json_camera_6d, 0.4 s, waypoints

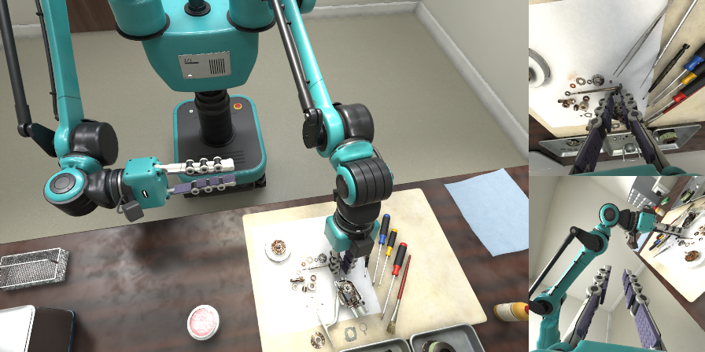R -74 -5 508, 98 -13 14, 0 72 69, 24. L 165 196 594, 5 73 68, 95 -24 18, 15. Camera 1436, 4 -49 -87
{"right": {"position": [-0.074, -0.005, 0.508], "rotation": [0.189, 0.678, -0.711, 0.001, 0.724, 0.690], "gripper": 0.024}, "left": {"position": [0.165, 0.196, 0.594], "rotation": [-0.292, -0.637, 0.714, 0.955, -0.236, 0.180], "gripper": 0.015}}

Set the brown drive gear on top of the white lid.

{"right": {"position": [-0.075, -0.005, 0.508], "rotation": [0.188, 0.677, -0.712, 0.001, 0.724, 0.689], "gripper": 0.024}, "left": {"position": [0.153, 0.184, 0.587], "rotation": [-0.358, -0.413, 0.837, 0.931, -0.229, 0.285], "gripper": 0.007}}
